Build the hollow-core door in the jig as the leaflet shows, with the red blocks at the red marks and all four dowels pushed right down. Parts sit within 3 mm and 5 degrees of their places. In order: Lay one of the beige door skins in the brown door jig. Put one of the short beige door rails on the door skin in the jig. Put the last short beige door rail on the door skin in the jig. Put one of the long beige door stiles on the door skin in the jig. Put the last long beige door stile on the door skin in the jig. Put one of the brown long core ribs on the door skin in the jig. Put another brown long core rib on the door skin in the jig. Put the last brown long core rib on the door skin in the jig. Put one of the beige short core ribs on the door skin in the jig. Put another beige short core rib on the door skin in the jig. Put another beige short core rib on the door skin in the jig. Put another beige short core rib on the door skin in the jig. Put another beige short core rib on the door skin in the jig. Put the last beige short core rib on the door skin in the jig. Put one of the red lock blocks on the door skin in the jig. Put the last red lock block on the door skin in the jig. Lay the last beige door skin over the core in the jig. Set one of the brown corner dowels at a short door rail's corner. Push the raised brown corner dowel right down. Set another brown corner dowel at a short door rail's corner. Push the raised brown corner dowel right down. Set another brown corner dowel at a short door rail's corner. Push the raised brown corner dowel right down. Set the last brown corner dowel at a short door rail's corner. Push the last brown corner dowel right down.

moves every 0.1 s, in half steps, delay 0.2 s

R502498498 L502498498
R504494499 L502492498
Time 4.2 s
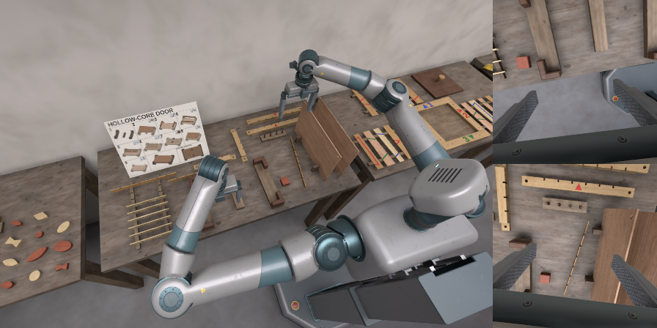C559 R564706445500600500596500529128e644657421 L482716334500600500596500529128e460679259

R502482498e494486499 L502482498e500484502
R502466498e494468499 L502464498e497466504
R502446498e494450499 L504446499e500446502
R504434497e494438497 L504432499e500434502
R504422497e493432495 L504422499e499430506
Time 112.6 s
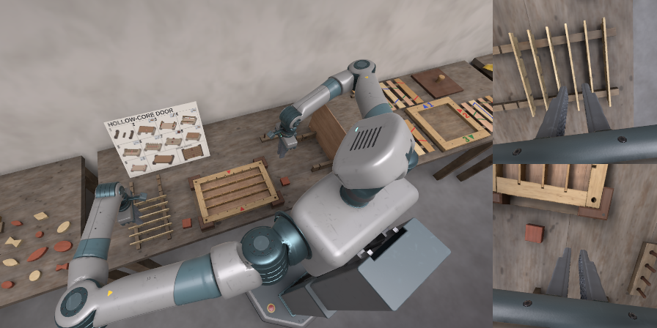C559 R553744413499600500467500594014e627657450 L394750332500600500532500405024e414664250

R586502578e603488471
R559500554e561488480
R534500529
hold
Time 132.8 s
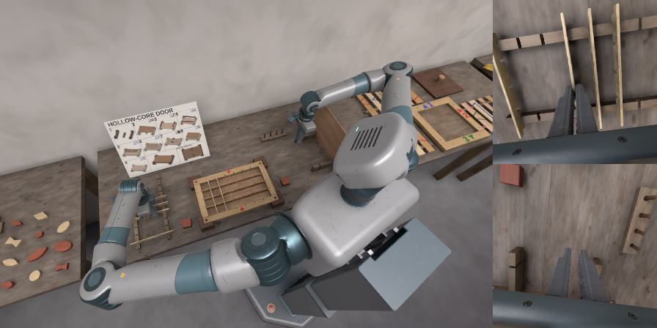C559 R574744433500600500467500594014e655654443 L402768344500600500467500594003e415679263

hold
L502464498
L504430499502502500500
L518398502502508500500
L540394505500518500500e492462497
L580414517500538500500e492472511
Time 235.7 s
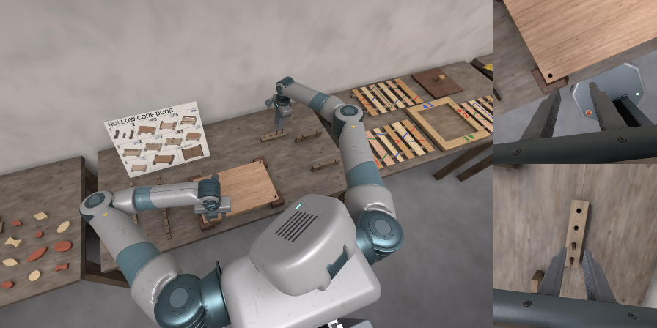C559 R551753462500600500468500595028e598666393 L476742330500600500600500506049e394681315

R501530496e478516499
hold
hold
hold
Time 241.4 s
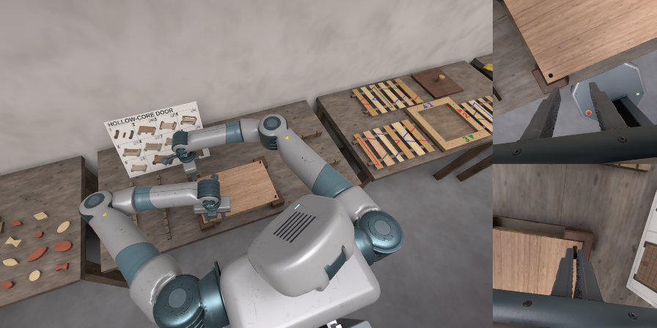C559 R447747381500600500467500594007e531661379 L476743330500600500600500506049e394681315

R504518499
R502518498
R502514498
hold
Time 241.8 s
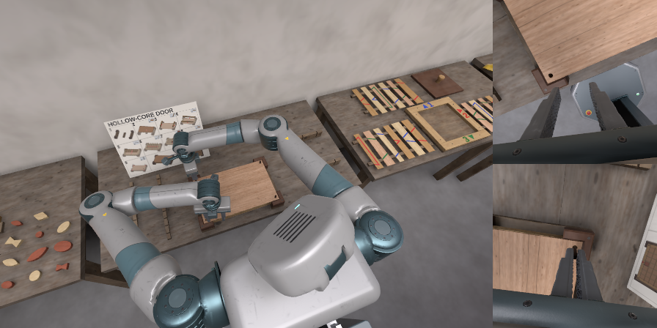C559 R447748381500600500467500594007e531662379 L476743330500600500600500506049e394681315

hold
hold
R502502498
R502498498500500500512
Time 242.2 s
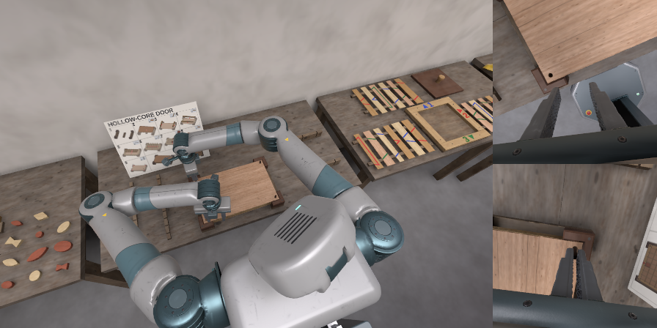C559 R447749381500600500467500594007e531663378 L476742330500600500600500506049e394681315

hold
hold
hold
hold
hold
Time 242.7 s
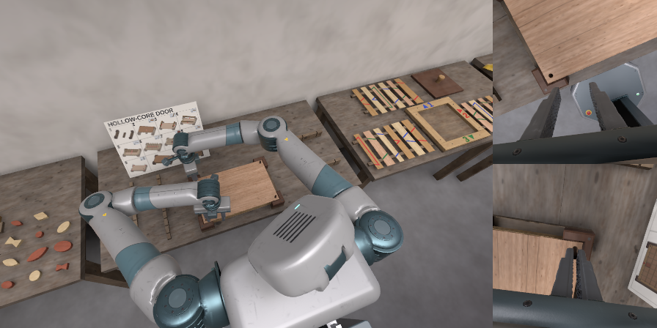C559 R447749381500600500467500594007e531663378 L476743330500600500600500506049e394681315

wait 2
R504494499
R504478499
R504464499
R502464498
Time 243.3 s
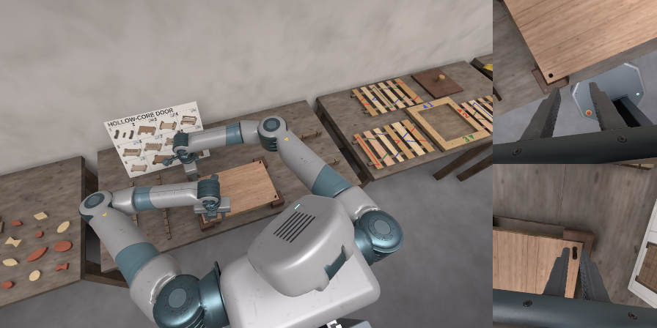C559 R447749381500600500467500594019e531663378 L476742330500600500600500506049e394681315

hold
hold
hold
hold
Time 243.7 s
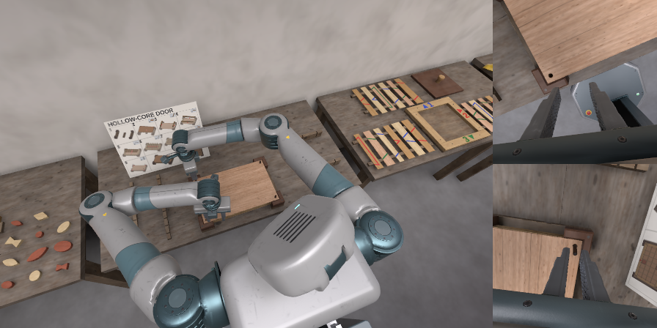C559 R447745381500600500467500594019e531660379 L476742330500600500600500506049e394681315

R504498499500500500482
hold
hold
hold
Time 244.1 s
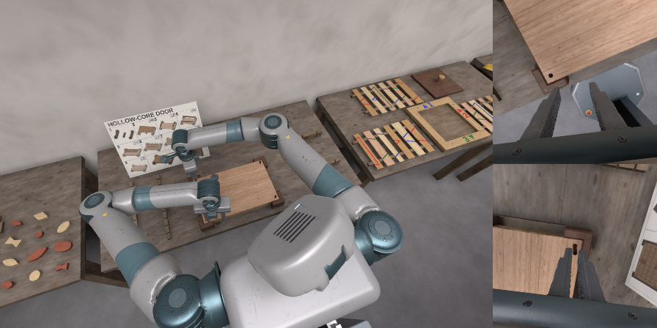C559 R447744381500600500467500594000e531660379 L476743330500600500600500506049e394681315

R502504498
R502514498e491506495
R502522498
R504526499
R504528499
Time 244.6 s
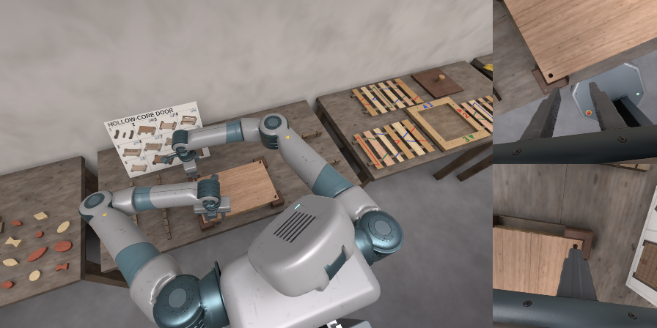C559 R448746381500600500467500594000e531660379 L476742330500600500600500506049e394681315

R504534499
R504536501
hold
R504522499
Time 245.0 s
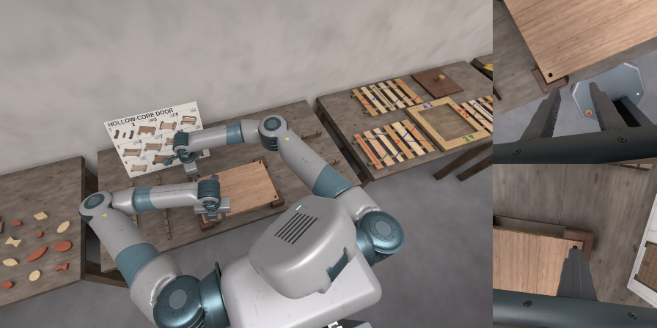C559 R447749381500600500467500594000e531662378 L476742330500600500600500506049e394681315

hold
hold
hold
R504518497
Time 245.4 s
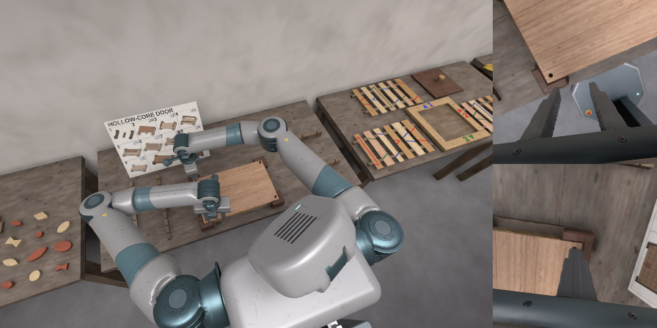C559 R447750381500600500467500594000e531663378 L476743330500600500600500506049e394681315

R504524497
R506532497
R506534497
R506534499
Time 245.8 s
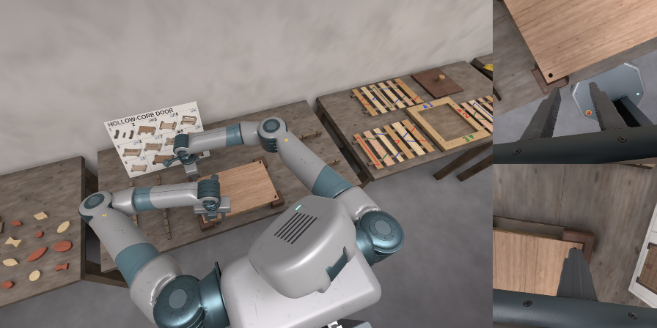C559 R447751381500600500467500594000e530663378 L476742330500600500600500506049e394681315

R504530499
hold
hold
hold
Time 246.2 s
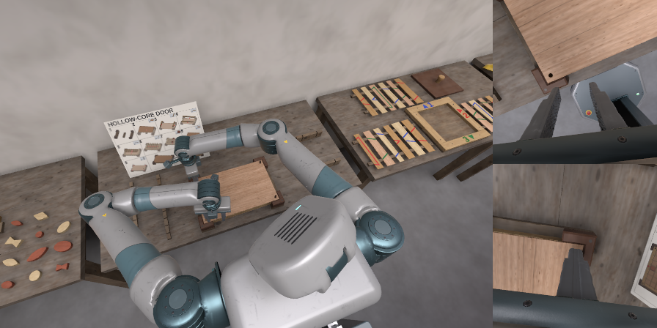C559 R448754381500600500467500594000e530665378 L476742330500600500600500506049e394681315

R508486499 L464494501
R515456506500500500528 L425488502
R546438530e546456532 L378482504
R581432557e580452549 L355480501
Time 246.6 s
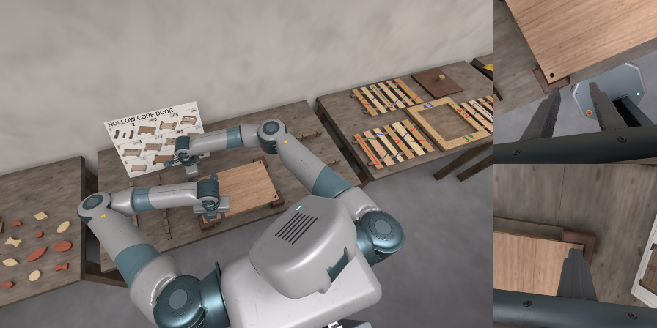C559 R448754381500600500467500594000e530666378 L474742330500600500600500506049e393681314

R614448580500500500500e609460557 L340482501
R633466594e622478557 L334486502
R640476601e627482549 L332490506
R641480604e623486543 L328494505
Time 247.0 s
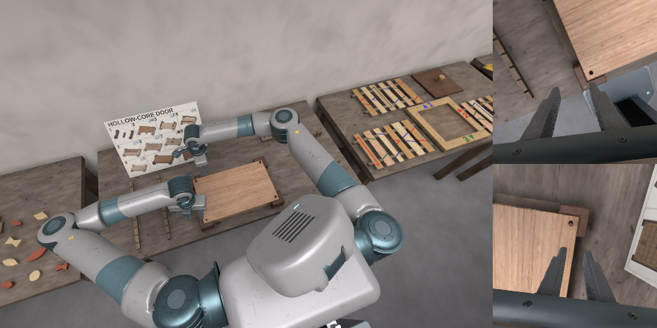C559 R463744392499600501467499594028e546658387 L448740331500600500600500506049e375671288

R640480603e621486534 L330496505e463464368
R642484602e618490526 L337502500e475470388
R641484604e614494519 L363502502
R643488604e609496515 L395504500
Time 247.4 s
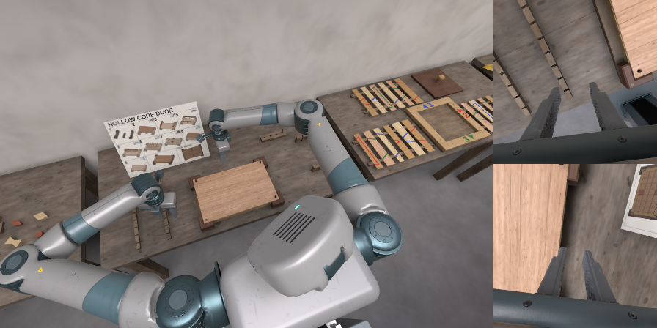C559 R484741409500600500467500594028e567655393 L421739332501600500600499506049e368665266

R641490604e600496509 L437502500
R641492606e594498505 L468500500
R641492604e587496501
R641494604
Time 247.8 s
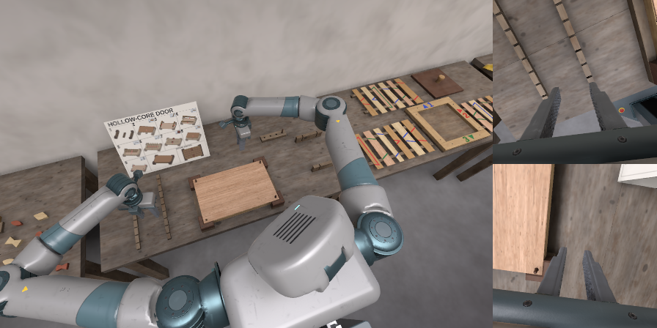C559 R506739425500600500467500594028e585654395 L407740333500600500600500506049e367663258

R642496602
R641496604
R641500604
R641500604e539510495
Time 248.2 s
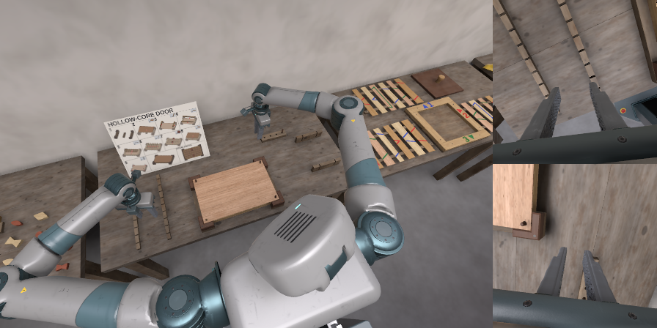C559 R526739439500600500467500594028e595654394 L406740333500600500600500506049e367663258

R642500602e525508497
R634502597502502498500
R607510577
R576522553
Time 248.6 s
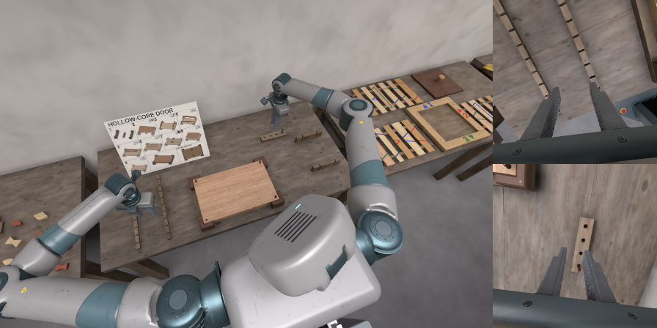C559 R551739458500600499467500594028e604655393 L407740333500600500600500506049e367662258

R541520528
hold
hold
R502500498500500500500
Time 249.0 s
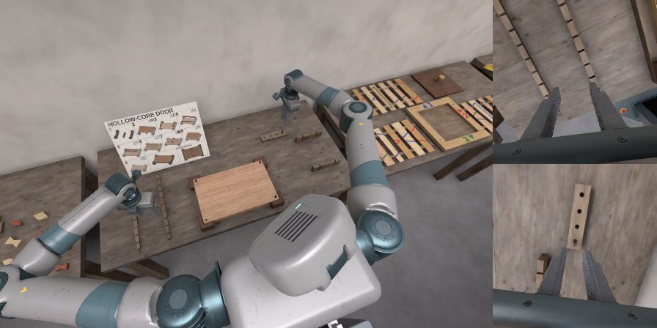C559 R560742465500600500468500595028e604658393 L407740333500600500600500506049e367662258

hold
hold
hold
L502498498
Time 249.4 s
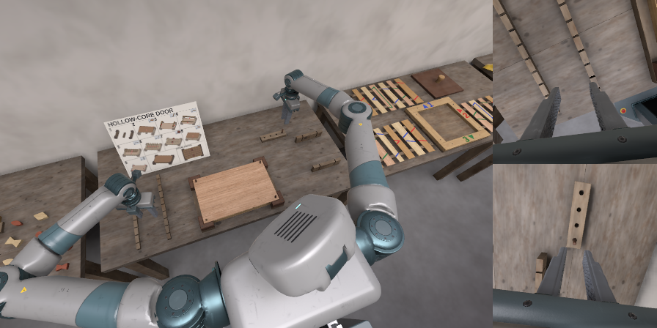C559 R560742465500600500468500595028e604658393 L407740333500600500600500506049e367662258

hold
L504498499
R501498496 L506498499
hold
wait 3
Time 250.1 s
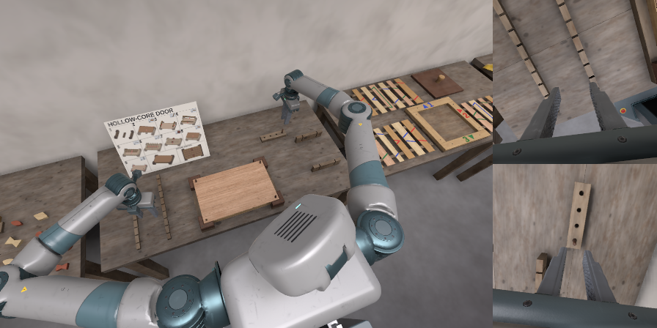C559 R560742465500600500468500595028e604658393 L407740333500600500600500506049e367663258

R502522498
R502548498
R502570498
R502578498
R502572498
